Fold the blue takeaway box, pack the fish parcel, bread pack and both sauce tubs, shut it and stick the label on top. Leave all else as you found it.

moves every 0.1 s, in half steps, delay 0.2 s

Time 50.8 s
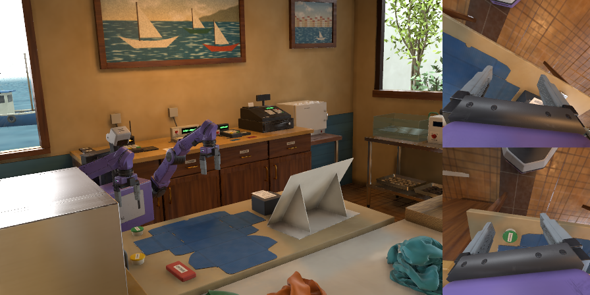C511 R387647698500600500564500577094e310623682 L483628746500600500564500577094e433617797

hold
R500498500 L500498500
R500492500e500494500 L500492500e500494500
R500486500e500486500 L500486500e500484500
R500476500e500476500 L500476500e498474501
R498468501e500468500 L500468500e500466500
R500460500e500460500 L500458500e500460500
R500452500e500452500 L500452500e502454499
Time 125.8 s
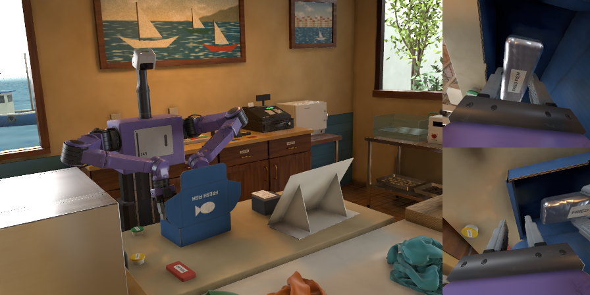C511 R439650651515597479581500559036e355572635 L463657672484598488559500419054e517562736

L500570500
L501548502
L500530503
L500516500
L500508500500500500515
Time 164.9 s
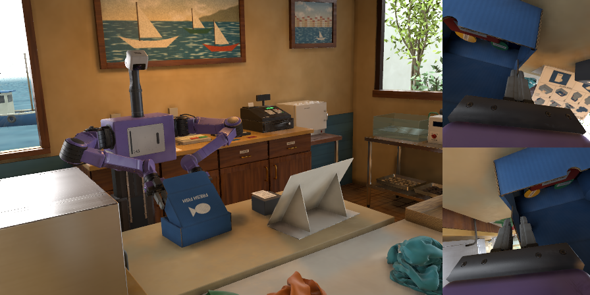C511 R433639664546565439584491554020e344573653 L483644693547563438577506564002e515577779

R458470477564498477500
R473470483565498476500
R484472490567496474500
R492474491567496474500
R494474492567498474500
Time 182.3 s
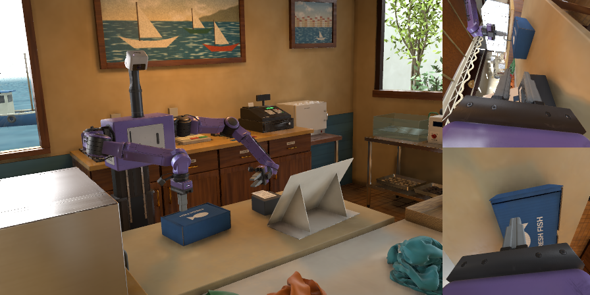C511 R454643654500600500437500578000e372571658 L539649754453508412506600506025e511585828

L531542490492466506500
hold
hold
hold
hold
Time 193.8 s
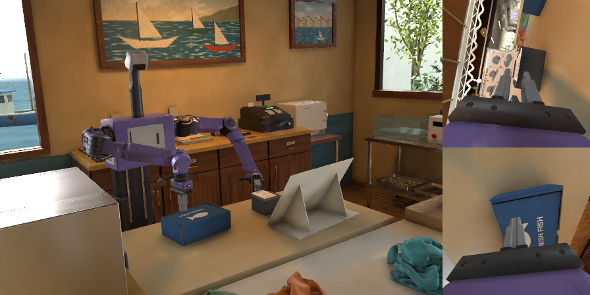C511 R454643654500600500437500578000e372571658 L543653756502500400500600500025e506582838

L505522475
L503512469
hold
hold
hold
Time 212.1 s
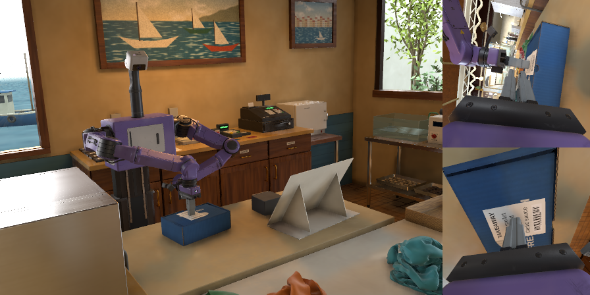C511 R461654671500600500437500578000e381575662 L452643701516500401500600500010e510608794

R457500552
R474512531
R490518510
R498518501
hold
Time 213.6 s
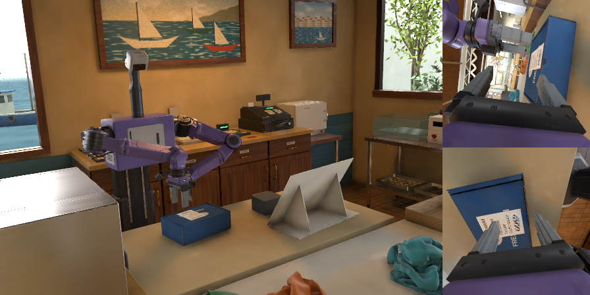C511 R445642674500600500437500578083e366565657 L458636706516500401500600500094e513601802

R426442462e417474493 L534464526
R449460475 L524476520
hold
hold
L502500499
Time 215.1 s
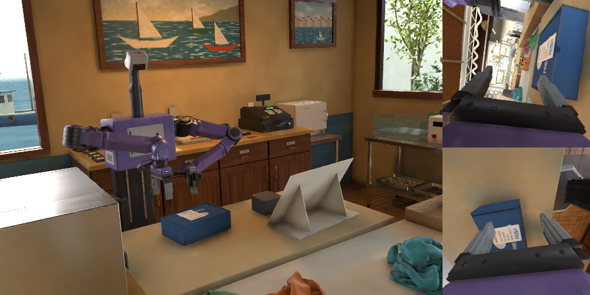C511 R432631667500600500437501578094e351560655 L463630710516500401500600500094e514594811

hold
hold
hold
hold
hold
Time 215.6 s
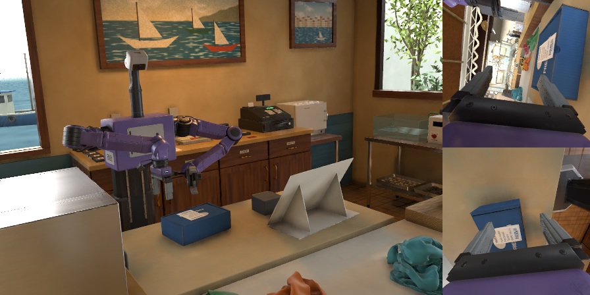C511 R432631667500600500437500578094e351560655 L463630710516500401500600500094e514594811

done
